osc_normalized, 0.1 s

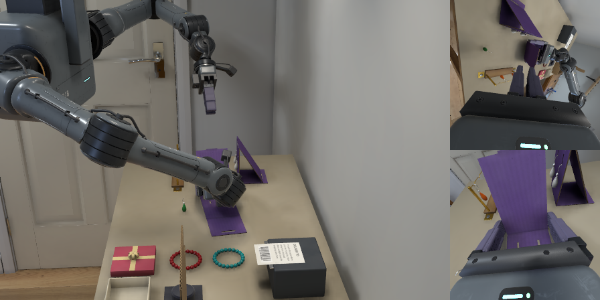R 473 -4 28, -34 83 -45, 92 38 0, 89. L 417 190 188, 27 -66 -70, 27 -64 72, 12. Base. Camera 794 -1386 798, -19 89 -42, 98 20 -1

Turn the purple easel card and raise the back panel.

[-0.007, 0.016, -0.004, -0.142, -0.057, -0.001, -0.81, 0.000, 0.000, 0.000, 0.000, 0.000, 0.000, 0.75, 0.000, 0.000, 0.000]
